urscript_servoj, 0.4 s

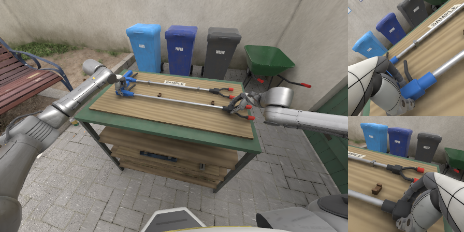R joints 28 88 -50 123 37 -38 98, 601 -391 897, 16 41 -90, 94 -35 1, 33, tips 14 23 134, 25 73 136, 8 73 136, -11 47 60. L joints 57 40 -43 77 54 -64 17, 823 234 898, 2 0 -100, -93 37 -2, 13, tips 15 -31 134, 16 -72 135, 7 -48 68, -11 -47 60. Torso joints 673. Base. Camera 136 -10 1371, 68 -8 -73, -12 -99 0
servoj([0.4822, 1.5414, -0.8681, 2.1382, 0.6498, -0.6553, 1.7105]) # right
rq_move(173) # right
set_thumb([0.014, 0.023, 0.134]) # right
set_index([0.025, 0.073, 0.136]) # right
set_middle([0.008, 0.073, 0.136]) # right
set_ring([-0.011, 0.047, 0.060]) # right
servoj([1.0034, 0.7039, -0.7435, 1.3398, 0.9396, -1.1142, 0.3001]) # left
rq_move(222) # left
set_thumb([0.015, -0.031, 0.134]) # left
set_index([0.016, -0.072, 0.135]) # left
set_middle([0.007, -0.048, 0.068]) # left
set_ring([-0.011, -0.047, 0.060]) # left
set_torso([0.673])
set_base([0.000, 0.000, 0.0000])

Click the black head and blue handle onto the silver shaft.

servoj([0.4666, 1.5081, -0.8684, 2.1292, 0.6149, -0.6619, 1.7195]) # right
rq_move(210) # right
set_thumb([0.023, 0.074, 0.111]) # right
set_index([0.022, 0.046, 0.126]) # right
set_middle([0.006, 0.048, 0.124]) # right
set_ring([-0.011, 0.047, 0.061]) # right
servoj([0.9915, 0.6934, -0.7480, 1.3312, 0.9351, -1.1064, 0.3017]) # left
rq_move(255) # left
set_thumb([0.016, -0.068, 0.118]) # left
set_index([0.024, -0.032, 0.115]) # left
set_ring([-0.011, -0.046, 0.060]) # left
set_base([0.000, 0.000, 0.0002])
